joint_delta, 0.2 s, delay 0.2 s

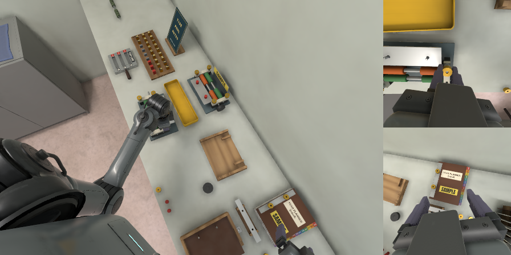R joints -34 -7 24 135 -43 -61 25, 330 -299 201, 57 0 -82, 0 -100 0, 94. L joints -8 -3 20 102 -13 -94 -43, 364 350 78, -1 1 -100, -58 -82 0, 22. Torso joints 595. Base. Head 42 69. Camera 201 37 902, 27 24 -93, 66 -75 0

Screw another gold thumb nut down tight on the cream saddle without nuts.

R502501503500495500504500 L526483561482270500161478 B500500500
